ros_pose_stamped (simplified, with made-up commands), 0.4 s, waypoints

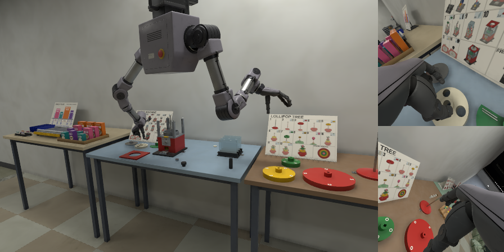R 480 -353 354, 5 -39 -92, 70 -64 30, 96, tips 15 -12 123, 26 105 124, 5 106 125, -16 106 122, -40 102 103. L 176 667 85, 23 3 -97, 9 -100 -1, 32, tips 15 -14 125, 23 -79 126, 5 -43 74, -11 -40 66, -27 -38 60. Base. Camera -741 -953 524, 66 73 -20, 74 -67 -4
right_pose: {position: {x: 0.4797, y: -0.3534, z: 0.3538}, orientation: {x: 0.905, y: 0.376, z: -0.053, w: 0.191}}
right_gripper: {position: 0.0960}
right_thumb: {thumb_x: 0.0150, thumb_y: -0.0121, thumb_z: 0.1231}
right_index: {index_x: 0.0259, index_y: 0.1054, index_z: 0.1244}
right_middle: {middle_x: 0.0050, middle_y: 0.1063, middle_z: 0.1253}
right_ring: {ring_x: -0.0161, ring_y: 0.1062, ring_z: 0.1217}
right_little: {little_x: -0.0397, little_y: 0.1020, little_z: 0.1032}
left_pose: {position: {x: 0.1765, y: 0.6669, z: 0.0846}, orientation: {x: -0.992, y: -0.042, z: -0.115, w: 0.010}}
left_gripper: {position: 0.0316}
left_thumb: {thumb_x: 0.0151, thumb_y: -0.0144, thumb_z: 0.1245}
left_index: {index_x: 0.0234, index_y: -0.0788, index_z: 0.1256}
left_middle: {middle_x: 0.0050, middle_y: -0.0433, middle_z: 0.0739}
left_ring: {ring_x: -0.0113, ring_y: -0.0400, ring_z: 0.0658}
left_little: {little_x: -0.0270, little_y: -0.0376, little_z: 0.0596}
base: {forward: 0.0000, left: 0.0000, turn_left: 0.000}

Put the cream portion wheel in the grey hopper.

right_pose: {position: {x: 0.4797, y: -0.3535, z: 0.3538}, orientation: {x: 0.905, y: 0.376, z: -0.053, w: 0.191}}
right_thumb: {thumb_x: 0.0150, thumb_y: -0.0120, thumb_z: 0.1231}
left_pose: {position: {x: 0.1658, y: 0.6661, z: 0.0303}, orientation: {x: -0.993, y: -0.047, z: -0.112, w: 0.007}}
left_gripper: {position: 0.0319}
left_thumb: {thumb_x: 0.0151, thumb_y: -0.0139, thumb_z: 0.1245}
left_index: {index_x: 0.0235, index_y: -0.0789, index_z: 0.1256}
left_middle: {middle_x: 0.0050, middle_y: -0.0433, middle_z: 0.0740}
left_ring: {ring_x: -0.0115, ring_y: -0.0400, ring_z: 0.0659}
left_little: {little_x: -0.0272, little_y: -0.0380, little_z: 0.0597}
base: {forward: 0.0000, left: -0.0002, turn_left: 0.000}
